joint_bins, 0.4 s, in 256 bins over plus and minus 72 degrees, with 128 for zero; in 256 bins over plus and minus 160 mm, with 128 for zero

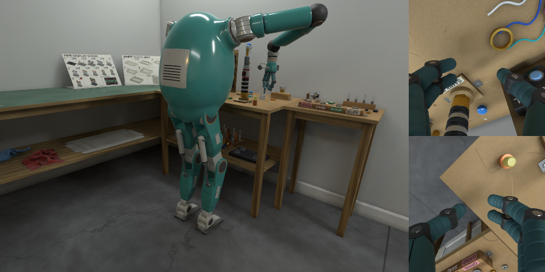R joints 94 84 -101 134 85 -65 17, 316 -266 898, -1 0 -100, 62 79 -1, 28, tips 0 -23 145, 12 22 147, -12 22 147. L joints 99 51 -105 79 -75 57 94, 561 192 882, 10 -7 -99, 64 77 1, 53, tips 0 36 146, 12 -35 147, -12 -35 147. Torso joints 483. Base. Camera -1064 -870 1074, 75 58 -32, 63 -78 3

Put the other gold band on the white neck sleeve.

128 128 128 128 128 128 128 56 128 128 128 128 128 128 128 128 128 121 128 122 120 128 118 140 108 128 128 128 128 128 128 128 128 128 128 128 128 128
